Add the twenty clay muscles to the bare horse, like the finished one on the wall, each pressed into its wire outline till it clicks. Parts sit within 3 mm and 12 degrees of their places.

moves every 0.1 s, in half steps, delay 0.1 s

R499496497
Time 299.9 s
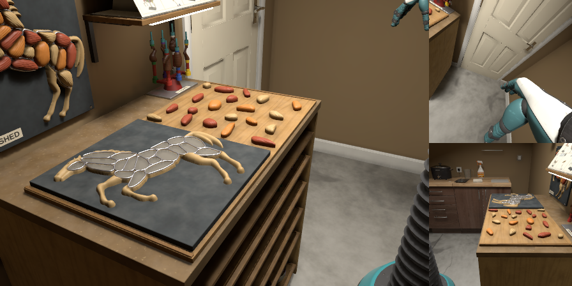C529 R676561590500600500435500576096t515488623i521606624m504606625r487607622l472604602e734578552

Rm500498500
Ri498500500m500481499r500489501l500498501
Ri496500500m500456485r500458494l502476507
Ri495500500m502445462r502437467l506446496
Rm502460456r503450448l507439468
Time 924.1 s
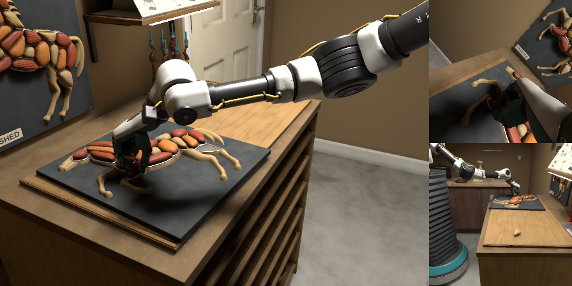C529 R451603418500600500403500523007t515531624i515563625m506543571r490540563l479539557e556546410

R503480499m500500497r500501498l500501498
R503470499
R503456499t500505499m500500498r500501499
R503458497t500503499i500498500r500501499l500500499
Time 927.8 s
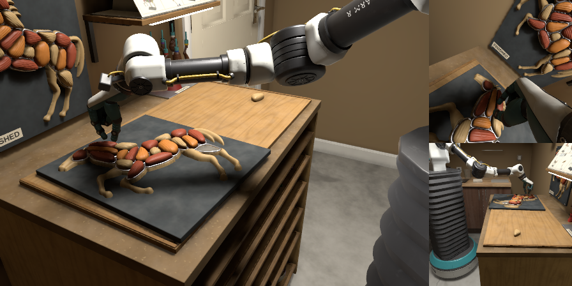C529 R432594438500600500408500538003t515533624i516560625m507543574r490541566l478539560e536543419

R481498450
R488500465
R493498478
R498498489
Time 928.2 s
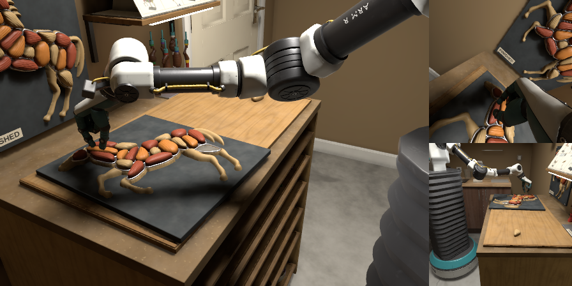C529 R428594429500600500408500539003t515533624i516560625m507543574r490541566l478539560e532548412

hold
hold
hold
R503512499
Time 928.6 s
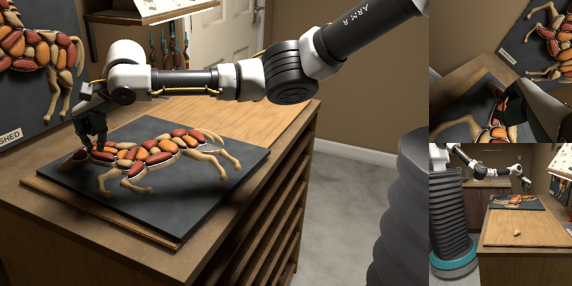C529 R427594428500600500408500539003t515533624i516560625m507543574r490541566l478539560e531548411

R503528499
R503536499
R501530498
R503522499
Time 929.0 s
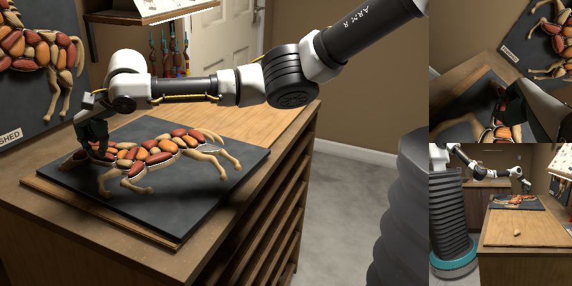C529 R427600428500600500408500539003t515533624i516560625m507543574r490541566l478539560e531550409

R504514500
R505504504
R504500506
R504496506
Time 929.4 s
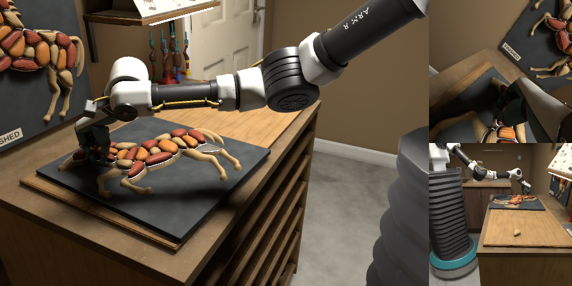C529 R428603429500600500408500539003t515533624i516560625m507543574r490541566l478539560e531551407

R505496504
R506496502
hold
R504496501t498500500
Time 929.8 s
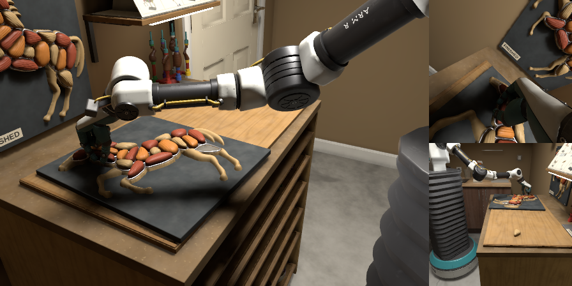C529 R428603429500600500408500539003t516534624i516560625m507543574r490541566l478539560e531550408

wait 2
R503494499
R503490499t497500500
R503486499
R503480499
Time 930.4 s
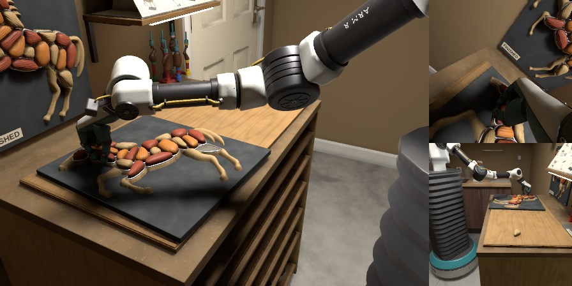C529 R428603430500600500408500539003t516534625i516560625m507543574r490541566l478539560e531550408

R501470496
R501460492
R498460489
R498468489t501500500
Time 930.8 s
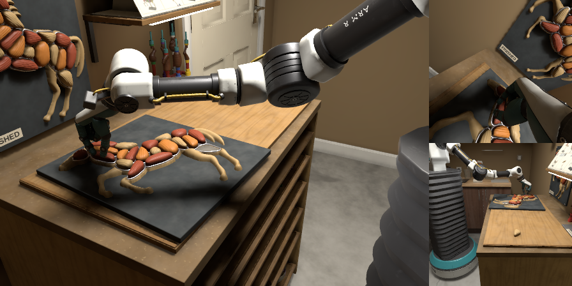C529 R428598429500600500408500539003t514534624i516560625m507543574r490541566l478539560e532549410

R498480493
hold
hold
hold
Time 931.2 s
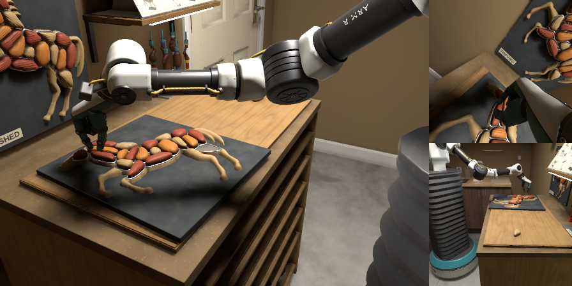C529 R427594428500600500408500539003t514534625i516560625m507543574r490541566l478539560e531548411

hold
B497498498
B493495493
B487490487
B482486482
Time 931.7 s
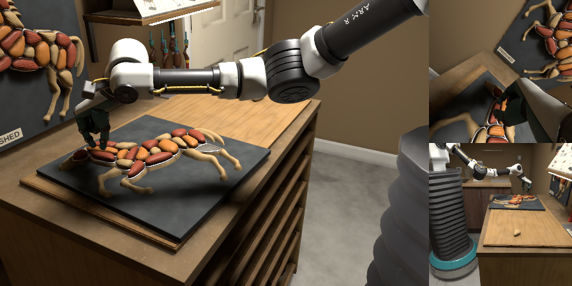C529 R429594431500600500408500540003t515534625i516560625m507543574r490541566l478539560e532548412

B477482478
B473480474
B469478471
R502496494 B466475468
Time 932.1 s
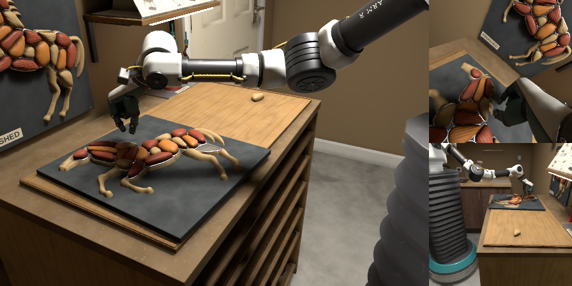C529 R444594453500600500411500546003t515534625i516560625m507543574r490541566l478539560e544548425

B464474465
B463473464
B462473464
B463473465
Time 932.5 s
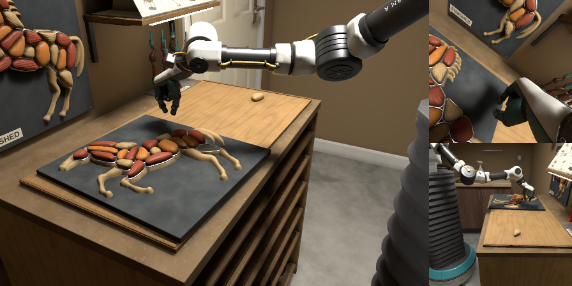C529 R467595482500600500416500555003t515534625i516560625m507543574r490541566l478539560e564548444

B464474466
B467476468
B470478471
B473480474
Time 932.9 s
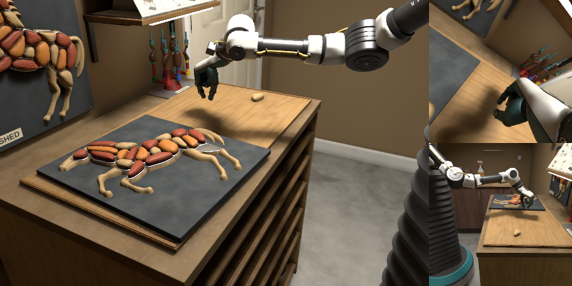C529 R493594508500600500422500562003t515534625i516560625m507543574r490541566l478539560e586548461

B477483478
B483487483
B489491488
B494495494
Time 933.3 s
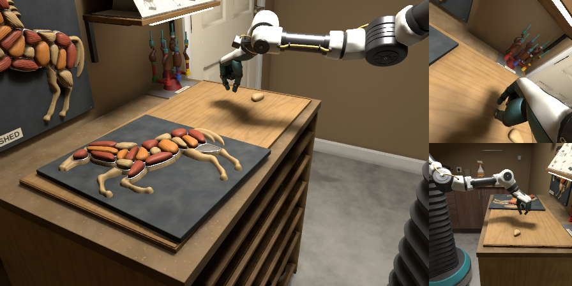C529 R510594522499600500426500567003t515534625i516560625m507543574r490541566l478539560e601548471

hold
hold
hold
hold
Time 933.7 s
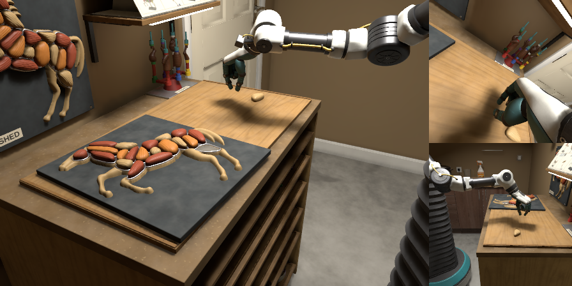C529 R511594523500600500426500567003t515534625i516560625m507543574r490541566l478539560e604548473

hold
hold
hold
hold
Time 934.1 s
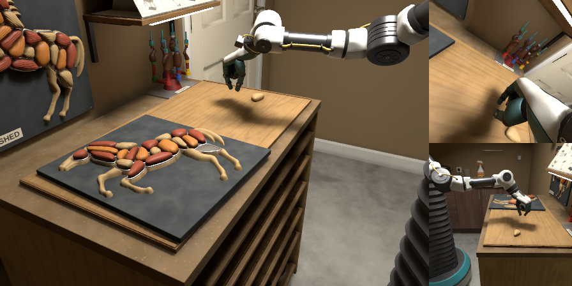C529 R512594524500600500426500567003t515534625i516560625m507543574r490541566l478539560e604548473

hold
R512496507t500494500i499506500
R527496519500502500500t500482500i499518500
R552496537500504500500
R569500550500506500500i500511500
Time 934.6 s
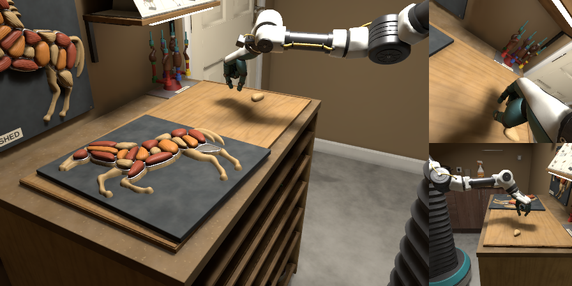C529 R513594525500600500426500567013t515527625i515567625m507543575r490541566l478539560e606547475

R577512556500506500500
R570522553500506500500
R561526543
R545522533500504500500
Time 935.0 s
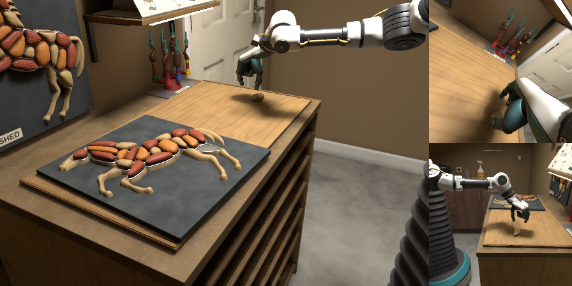C529 R526597536500600500429500570030t514516624i515577625m507543575r490541566l478539560e617541483

R529518520
R515514510
R507508503
hold
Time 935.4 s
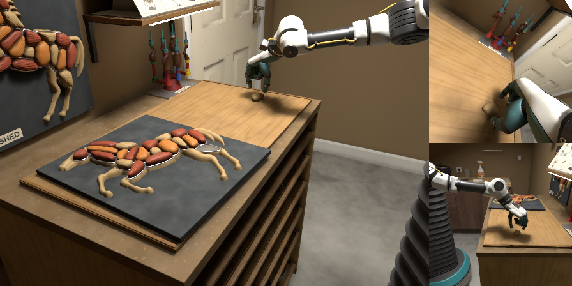C529 R533601541500600500430500571030t514516624i515577625m507543575r490541566l478539560e621539485

hold
hold
R499506497
R499514497
R499524497
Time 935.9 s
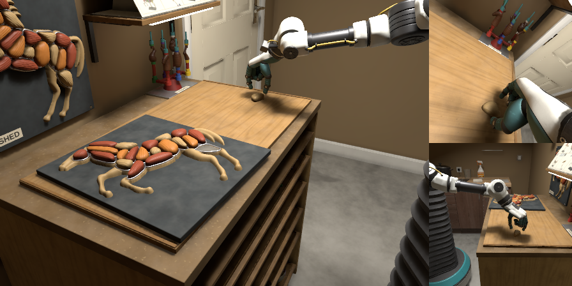C529 R533602541500600500430500571030t514516624i515577625m507543575r490541566l478539560e620540484

R501524496
R501520496
R501514496
hold
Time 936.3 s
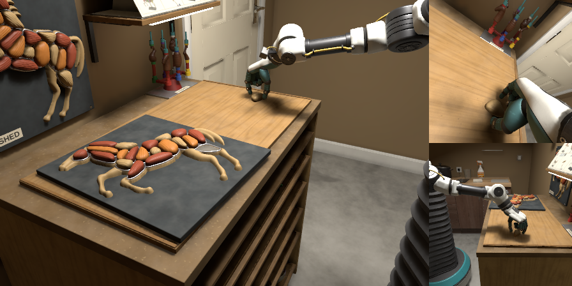C529 R533607541500600500430500571030t514516624i515577625m507543575r490541566l478539560e618543482

hold
hold
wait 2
Rt501507500i500489500
hold
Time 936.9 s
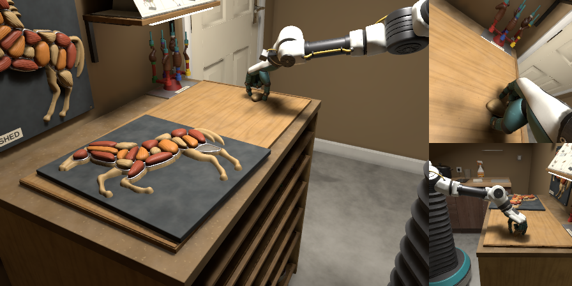C529 R533608541500600500430500571029t514516625i515577625m507543575r490541566l478539560e618544481

Ri500495500
Rt500505500i500497500
Rt500501500
Rt500505499i501493499m500500498r500500499l501500499
Rt501509498i502489497m500500497r500500497l501500497
